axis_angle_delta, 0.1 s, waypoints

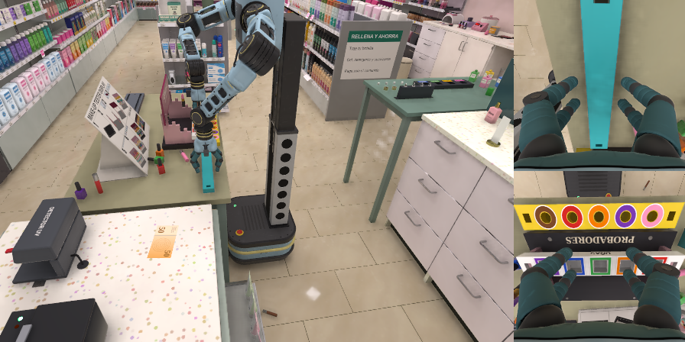R 310 46 991, 0 0 -100, 1 100 0, 72, tips 19 -44 131, 19 44 131, -19 45 131, -19 -44 131. L 294 396 933, 0 -1 -100, 100 0 0, 58, tips 18 37 131, 19 -37 131, -19 -37 131, -19 36 131. Base. Camera 286 1383 1610, -15 -80 -58, -99 17 3

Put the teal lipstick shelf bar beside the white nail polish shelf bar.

right position: 0.0 0.0 0.1; rotation: -0.70 0.59 -0.39 0.1; thumb: 0.0 -0.1 0.0; index: 0.0 -0.1 0.0; middle: 0.0 0.0 0.0; ring: 0.0 0.0 0.0
left position: 0.1 -0.1 0.0; rotation: -0.46 -0.41 0.78 0.1; gripper: 5.8; thumb: 0.0 0.0 0.0; index: 0.0 -0.1 0.1; middle: 0.0 -0.1 0.0; ring: 0.0 0.0 0.1
base: 0.0 0.0 0.0
